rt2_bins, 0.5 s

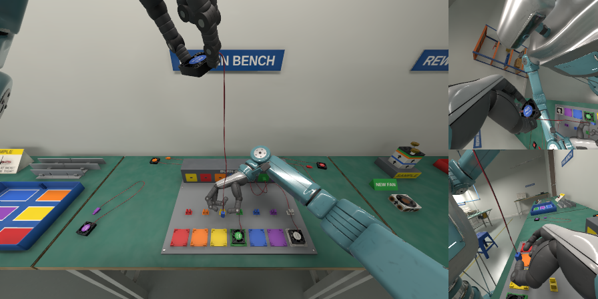R 419 7 93, -82 15 -55, 15 99 4, 15, tips 17 26 107, 18 68 107, 7 44 74. L 390 31 499, 21 -28 -94, 66 75 -7, 24, tips 14 -17 125, 15 -67 126, 7 -45 62. Base. Head 0 37. Camera 176 0 516, 80 0 -60, 0 -100 0

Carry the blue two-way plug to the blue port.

0 120 128 128 128 128 128 219 128 129 128 128 127 128 128 128 128 128 128 128 128 128 128 231 128 128 128 128 128 128 128 128 128 128 128 128 128 128
